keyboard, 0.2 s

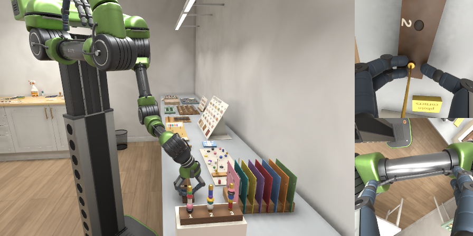R -339 -123 736, 0 100 0, 79 0 -61, 126, tips 0 -75 146, 12 74 147, -12 74 147. L 40 553 748, -5 100 -1, 98 5 17, 19, tips 0 19 130, 12 -17 131, -12 -17 131. Base. Camera 1437, 0 27 96, 100 1 0

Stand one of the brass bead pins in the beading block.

L> r28 s1 z2
